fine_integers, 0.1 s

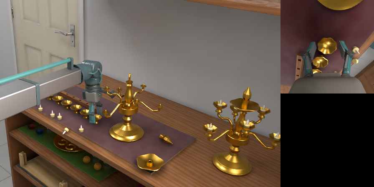R 914 126 37, 4 -10 -99, -92 -40 0, 66. Base. Camera 54 -784 721, 72 56 -41, 64 -77 7
91351,12609,3695,25714,-16910,1356,6622,0,0,0

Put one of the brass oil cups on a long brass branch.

91355,12610,3673,25713,-16908,1353,2619,-1,4,0
